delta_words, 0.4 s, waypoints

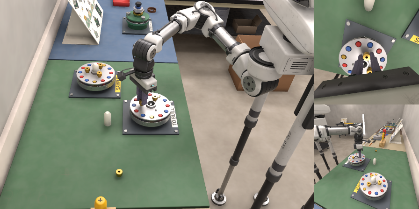R 4 775 921, 1 100 1, -60 0 80, 21. Base. Camera 1729, 5 65 76, 100 -8 0

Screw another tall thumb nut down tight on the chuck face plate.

R right 0 cw 52 close 21 B500500500
